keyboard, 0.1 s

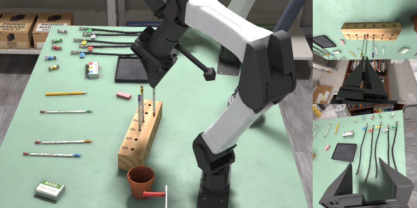R 15 728 1570, -71 65 -27, -30 8 95, 75. L 3 673 1047, -46 86 24, -45 1 -89, 6. Camera 856, 1 57 82, 100 -1 0

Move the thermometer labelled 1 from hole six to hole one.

L> a2 w21 x4
